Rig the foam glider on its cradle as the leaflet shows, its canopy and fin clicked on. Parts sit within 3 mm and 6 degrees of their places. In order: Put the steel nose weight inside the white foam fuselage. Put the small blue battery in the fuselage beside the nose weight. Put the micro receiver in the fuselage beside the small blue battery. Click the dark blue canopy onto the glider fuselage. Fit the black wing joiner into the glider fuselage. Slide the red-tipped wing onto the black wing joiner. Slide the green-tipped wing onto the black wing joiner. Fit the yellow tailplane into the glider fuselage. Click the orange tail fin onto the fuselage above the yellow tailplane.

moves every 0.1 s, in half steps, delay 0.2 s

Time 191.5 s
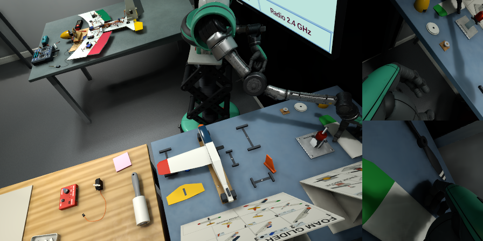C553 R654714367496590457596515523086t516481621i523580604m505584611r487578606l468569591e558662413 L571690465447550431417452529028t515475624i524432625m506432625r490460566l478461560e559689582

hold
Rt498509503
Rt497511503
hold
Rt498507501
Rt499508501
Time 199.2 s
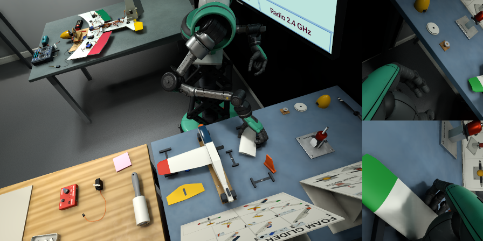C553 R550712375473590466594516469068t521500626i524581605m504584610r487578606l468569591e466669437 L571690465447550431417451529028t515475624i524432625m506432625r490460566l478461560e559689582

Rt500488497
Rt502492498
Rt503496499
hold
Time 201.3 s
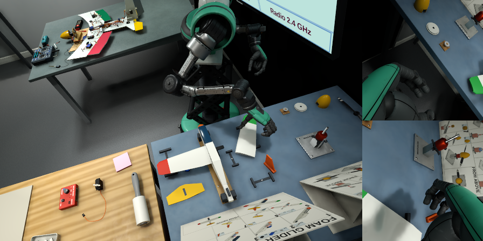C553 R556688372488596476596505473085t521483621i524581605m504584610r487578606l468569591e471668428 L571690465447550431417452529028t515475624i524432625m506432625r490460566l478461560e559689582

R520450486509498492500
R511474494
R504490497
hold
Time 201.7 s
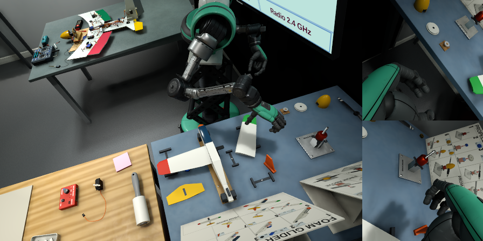C553 R560677369496598483597500476085t521483621i524581605m504584610r487578606l468569591e475668420 L571690465447550431417451529028t515475624i524432625m506432625r490460566l478461560e559689582

hold
B499499499
B497497496
B494493492
B491489488
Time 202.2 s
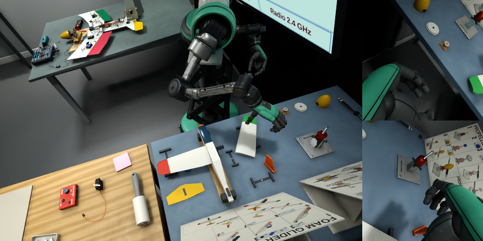C553 R560677368495598483597500475085t521483621i524581605m504584610r487578606l468569591e474668420 L571690464447549431418451529028t515475624i524432625m506432625r490460566l478461560e559689582

B488486484
B484483479
B481479475
B478476472
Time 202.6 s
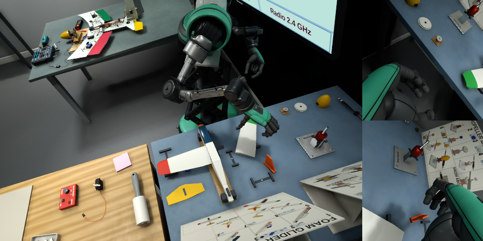C553 R548678362495598483596500471085t521483621i524581605m504584610r487578606l468569591e465668418 L563690458444549434419451533028t515475624i524432625m506432625r490460566l478461560e556689575

B476474469
B474471465
B472469462
B470467460
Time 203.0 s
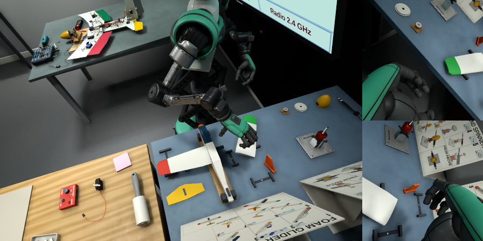C553 R524677352493598484593500463085t521483621i524581605m504584610r487578606l468569591e446668414 L547690446438549439422451539028t515475624i524432625m506432625r490460566l478461560e550689564

B468466459
R498498502 B466464457
B465463456
B465462454
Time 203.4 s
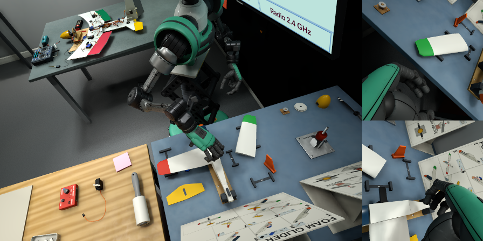C553 R490677341491598485588500452085t521483621i524581605m504584610r487578606l468569591e420668412 L524690432432550446427451548028t515475624i524432625m506432625r490460566l478461560e541689548

B465462454
B465463455
B466464456
B467464456
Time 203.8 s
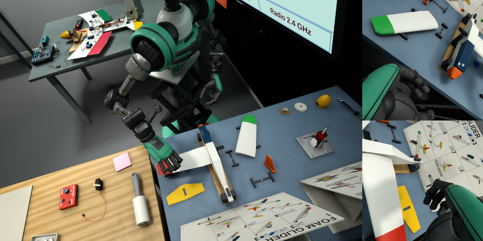C553 R452678334490598486581500442085t521483621i524581605m504584610r487578606l468569591e391668413 L497690419425550455434451557028t515475624i524432625m506432625r490460566l478461560e528689533

B468465457
B469466460
B471469463
B473471465
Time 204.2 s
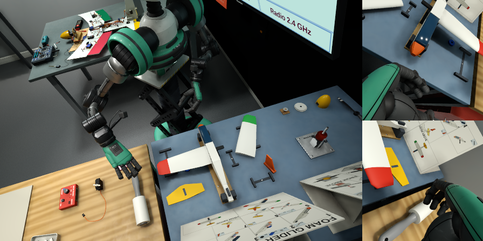C553 R415678332488598487574500432085t521483621i524581605m504584610r487578606l468569591e365668418 L470690411421550465441452564028t515475624i524432625m506432625r490460566l478461560e515689520

B475473467
B478475471
B481479475
B484482479
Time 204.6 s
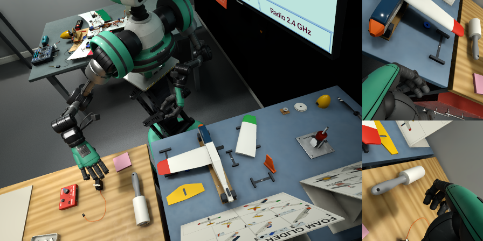C553 R387677334487598488567500426085t521483621i524581605m504584610r487578606l468569591e345668423 L449690407418550472447452570028t515475624i524432625m506432625r490460566l478461560e504689512

B487485482
B490488486
B493493491
B496496496
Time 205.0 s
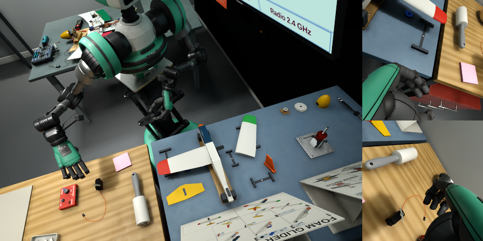C553 R371677335486598489563500422085t521483621i524581605m504584610r487578606l468569591e333668427 L437690406416550476451452572028t515475624i524432625m506432625r490460566l478461560e497689507

hold
hold
hold
hold
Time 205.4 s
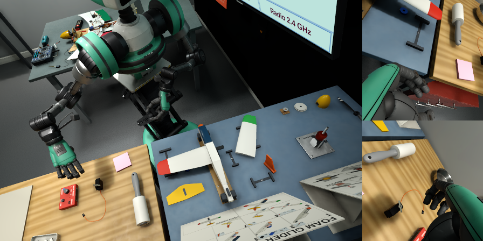C553 R369677336486598489563500422085t521483621i524581605m504584610r487578606l468569591e332668428 L435690406416550477451452573028t515475624i524432625m506432625r490460566l478461560e496689507

hold
hold
Rt499500500i500503508m500502502r500498499
Rt497502501i500512517m500507508r500488496l502494498
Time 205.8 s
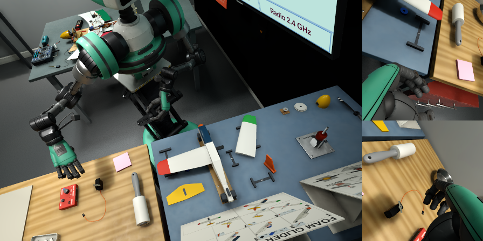C553 R369677336486598489563500422085t521483621i524581605m504584610r487578606l468569591e332668428 L435690406416550477451452573028t515475624i524432625m506432625r490460566l478461560e496689507

Rt495504502i500520518m501515513r502471484l506484492
Rt495505502i500518510m502519512r503467467l509475480
Rm502513507r504477469l508477476
Ri500503499m501507502l504487479
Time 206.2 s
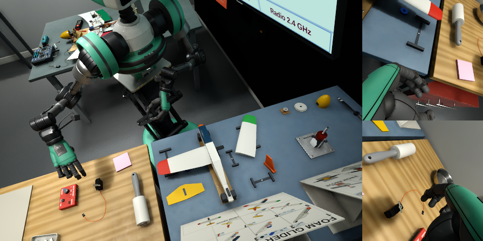C553 R369677336486598489563500422096t517486622i524603625m505600623r488550588l475552582e332668428 L435690406416550477451452573028t515475624i524432625m506432625r490460566l478461560e496689507

Rr500499493
Rm500501500r500500498
Ri500503499r500500498l500500498
hold
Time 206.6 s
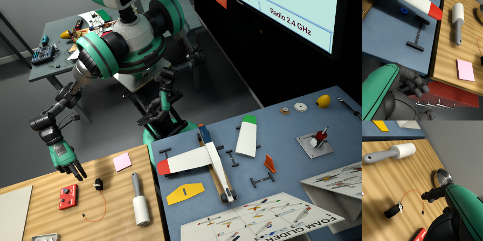C553 R369677336486598489563500422096t515488623i524602625m506607625r490541569l478539561e332668428 L435690406416550477451452573028t515475624i524432625m506432625r490460566l478461560e496689507

Rr500500498
Rr500499499l501500499
Rr500499499
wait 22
R510502500t500508501i500496500m500495500 L520488496500500498500t500504500i500496500m500496500
R522502499t500514501i500490500m500490500 L541478490501498496500t500509500i500491500m500490500
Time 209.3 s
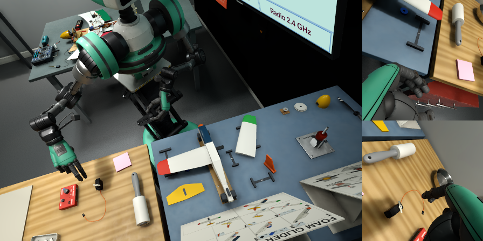C553 R369677336486598489563500422096t515488623i524605625m506607625r490540567l479539559e332668428 L435690406416550477451452573028t515475624i524432625m506432625r490460566l478461560e496689507

R532504497502498498500t500515501i500489500m500487500 L566464484502496491500t500514500i500486500m500486500
R538504496503496493500t500513500i500492499m500487500 L581458479505494487500t500517500i500484500m500483500
R544508495504494489500t500513500i500492499m500487500 L597454476506490480500t500518500i500483500m500483500
R550508494505494485500t500514500i500488500m500488500 L603454475507488476500t500518500i500483500m500483500
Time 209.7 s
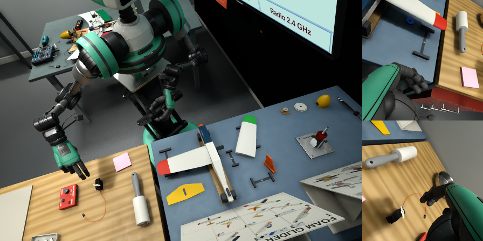C553 R374678335488599490563500423073t515504624i524592625m506593625r490540567l479539559e332668426 L447684403420554476447453571056t514489624i524417626m506417625r490460566l478461560e501686503

R556508493508492480500t500514500i500488500m500488500 L607460476510486471500i500488500m500488500
R560508494510490478500t500511500i500487500m500488500 L607466476512486471500
R560510494511488475500t500508500i500488500m500488500 L609472475514486469500
R558510494511488473500t500503500i500497500m500498500r500500499 L611478475514484469500e548450464
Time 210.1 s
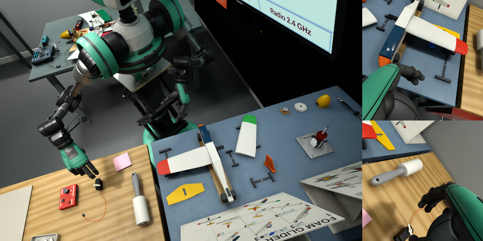C553 R385680334501600495567496426042t515521624i524578625m506577625r490540567l479539559e334669421 L468677397433570473433460562091t514506624i524400626m506400625r490460566l478461560e510679494

R556510493513488473500t502522494i499489498m500490497r500500497l500500498 L614486477515482466500
R556510493513488473500t500501500i500497500m500497500r500500499l500500501 L614492477517482466500
R556508493513488475500t501514496i499491498m500491498r500500499l500500499 L612500477518482468500
R556510493513488475500t499490503i501502501m500501502r500500501l500500501 L612506477518482468500
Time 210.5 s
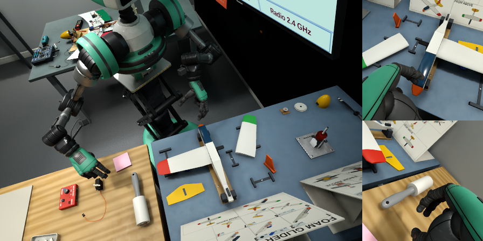C553 R398682333519598504572489432017t516535622i523567624m506567624r490540565l479539558e338671416 L492674392454585475418471550092t514507624i524400626m506400625r490460566l478461560e518669487

R556510493513488475500t499493502r500500501 L612510477520484469500
R558514494515488474500t499490502 L611512475520484469500
R560514494514488477500 L608520471521484471500
R560516496514488479500 L608526470519484474500
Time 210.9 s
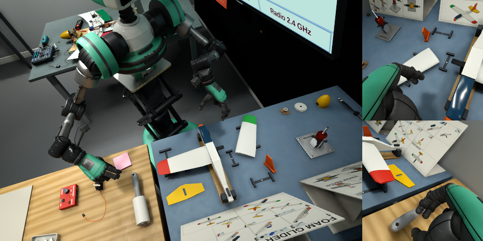C553 R410685332534593516575483436027t515527624i524568625m506568626r490540566l478539559e342674410 L515676388476596483409483537092t514507624i524400626m506400625r490460566l478461560e523661481

R555518499511490483500 L606536468518486476500e503466467
R549518500509494486500 L599546467516488478500e497470466
R541518502508496488500 L587554468513490483500e491478465
R533516503 L572558473509492486500
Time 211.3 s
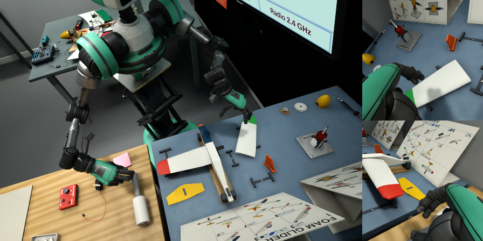C553 R421688332544586526577479440028t515525624i524568625m506568626r490540566l478539559e348676406 L537683382493600495404495526092t514507624i524400626m506400625r490460566l478461560e523654474

R526516505502498498500 L549556480506494491500
R521512504 L528548486
R511506504 L511530494
L502512500500500498500
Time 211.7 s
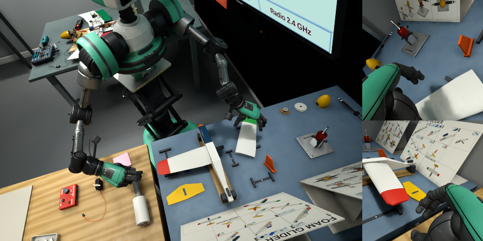C553 R427691333546584529578478441028t515525624i524568625m506568626r490540566l478539559e351677405 L549694378500600501402499522092t514507624i524400626m506400625r490460566l478461560e520653469

hold
L498500500
R500500500
L500514500
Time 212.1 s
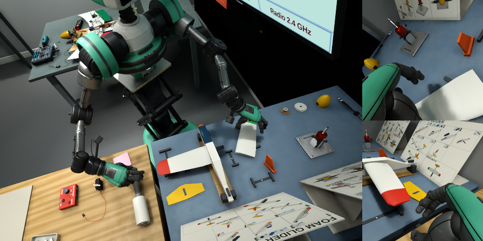C553 R427691333546584529578478441028t515525624i524568625m506568626r490540566l478539559e351677405 L549696378501600501402500522092t514507624i524400626m506400625r490460566l478461560e520653469

L502534502
L502554502498502500500
L502564502498502498500
L500556502
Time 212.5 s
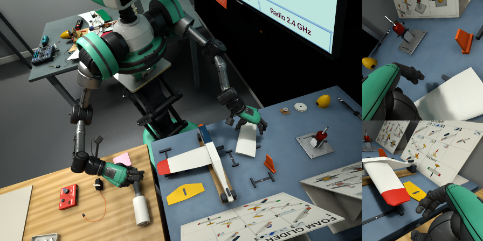C553 R428691333546584529578478441028t515525624i524568625m506568626r490540566l478539559e351677405 L550702378500600500403500522092t514507624i524400626m506400625r490460566l478461560e519655469

L500542500
L500524500
hold
hold
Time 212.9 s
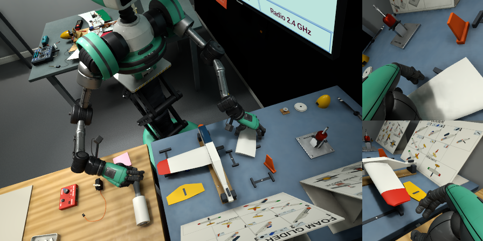C553 R428691333546584529578478441028t515525624i524568625m506568626r490540566l478539559e351677405 L550711378501600500403501523092t514507624i524400626m506400625r490460566l478461560e517658469

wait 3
L498502500t501497500i500502500m500503500
L498504500502500500500t501495500i500504500m500505500
Lm500505500
Lt500496500i500503500m500505500
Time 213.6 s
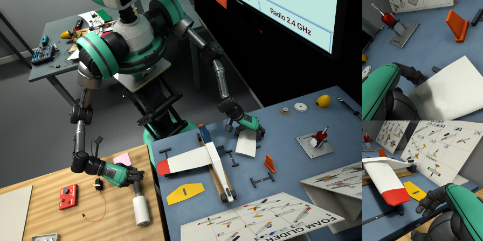C553 R428691333546584529578478441028t515525624i524568625m506568626r490540566l478539559e351677405 L550711378501600500403501523088t515505625i524401626m506401625r490460566l478461560e517659469

L500500500t500496500i500503500m500505500
Li500503500m500503500
Li500503500
Lt500499500i500499500m500501500r500500499l501500499
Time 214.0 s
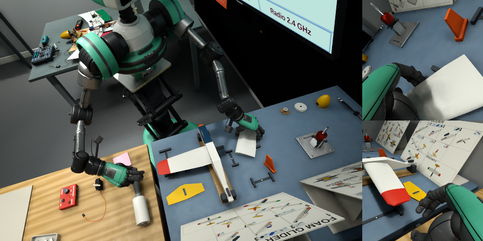C553 R428691333546584529578478441028t515525624i524568625m506568626r490540566l478539559e351677405 L549712378501600500403501523077t515499624i524406626m506408625r490460566l478461560e516659469

Lt500499500
hold
hold
Li500501500l500500499
Lr500500499
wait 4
L502498502
hold
hold
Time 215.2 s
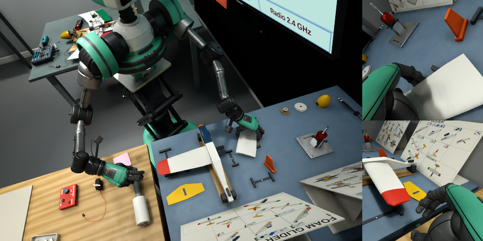C553 R428691333546584529578478441028t515525624i524568625m506568626r490540566l478539559e351677405 L549712378501600500403501523075t515498624i524406626m506408625r490460565l479461558e516659469

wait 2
L498496500
L498490500
L500484500
L500478500
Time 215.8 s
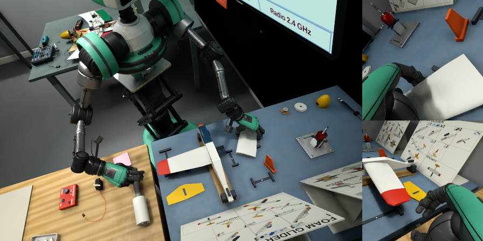C553 R428691333546584529578478441028t515525624i524568625m506568626r490540566l478539559e351677405 L550711378501600500403501523075t515498624i524406626m506408625r490460565l479461558e517659469

L500472500
L500466500
L500464500e513484501
L500476500
